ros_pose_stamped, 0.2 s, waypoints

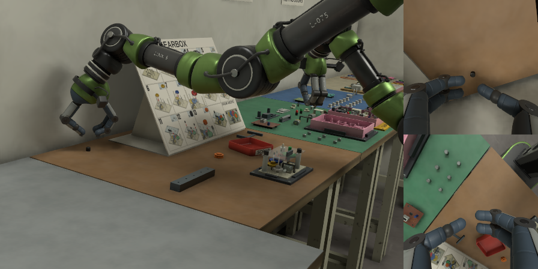R 403 -288 118, 0 0 -100, -71 71 0, 15, tips 0 -16 130, 12 15 131, -12 15 130. L 772 200 41, 10 -14 -98, 54 84 -6, 20, tips 0 19 130, 12 -17 131, -12 -18 131. Base. Camera -87 1169 391, 48 -84 -25, -86 -51 9
right_pose: {position: {x: 0.4033, y: -0.2875, z: 0.1182}, orientation: {x: 0.384, y: -0.923, z: 0.002, w: 0.001}}
right_gripper: {position: 0.0146}
right_thumb: {thumb_x: 0.0000, thumb_y: -0.0164, thumb_z: 0.1298}
right_index: {index_x: 0.0115, index_y: 0.0154, index_z: 0.1310}
right_middle: {middle_x: -0.0115, middle_y: 0.0153, middle_z: 0.1304}
left_pose: {position: {x: 0.7725, y: 0.2004, z: 0.0410}, orientation: {x: 0.281, y: 0.956, z: -0.053, w: 0.069}}
left_gripper: {position: 0.0201}
left_thumb: {thumb_x: 0.0000, thumb_y: 0.0195, thumb_z: 0.1296}
left_index: {index_x: 0.0115, index_y: -0.0175, index_z: 0.1310}
left_middle: {middle_x: -0.0115, middle_y: -0.0181, middle_z: 0.1309}
base: {forward: 0.0000, left: 0.0000, turn_left: 0.000}

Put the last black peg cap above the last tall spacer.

right_pose: {position: {x: 0.4034, y: -0.2876, z: 0.1177}, orientation: {x: 0.384, y: -0.923, z: 0.002, w: 0.001}}
right_gripper: {position: 0.0148}
right_thumb: {thumb_x: 0.0000, thumb_y: -0.0165, thumb_z: 0.1302}
right_index: {index_x: 0.0115, index_y: 0.0152, index_z: 0.1312}
right_middle: {middle_x: -0.0115, middle_y: 0.0152, middle_z: 0.1303}
left_pose: {position: {x: 0.7786, y: 0.1966, z: 0.0221}, orientation: {x: 0.281, y: 0.956, z: -0.053, w: 0.069}}
left_gripper: {position: 0.0200}
left_thumb: {thumb_x: 0.0000, thumb_y: 0.0194, thumb_z: 0.1303}
left_index: {index_x: 0.0115, index_y: -0.0176, index_z: 0.1310}
left_middle: {middle_x: -0.0115, middle_y: -0.0182, middle_z: 0.1308}
base: {forward: 0.0001, left: -0.0001, turn_left: 0.000}
